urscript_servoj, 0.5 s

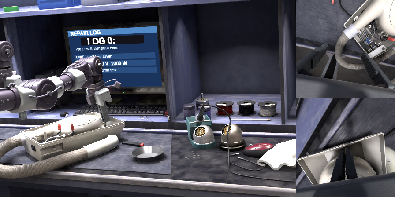R joints 76 9 -2 25 -8 -92 36, 752 -322 980, 14 -10 -98, -59 -81 0, 5. L joints 134 -14 -134 83 -37 48 -167, 507 -79 1078, 0 0 -100, 0 -100 0, 104. Torso joints 735. Camera -829 -1184 1507, 89 38 -24, 37 -92 -10
servoj([1.3241, 0.1626, -0.0407, 0.4430, -0.1459, -1.6089, 0.6362]) # right
rq_move(242) # right
servoj([2.3337, -0.2482, -2.3384, 1.4420, -0.6485, 0.8377, -2.9100]) # left
rq_move(0) # left
set_torso([0.735])

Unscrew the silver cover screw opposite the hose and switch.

servoj([1.3802, 0.1879, 0.0151, 0.3163, -0.2937, -1.5367, 0.3862]) # right
rq_move(255) # right
servoj([2.3309, -0.2505, -2.3400, 1.4384, -0.6481, 0.8384, -2.9111]) # left
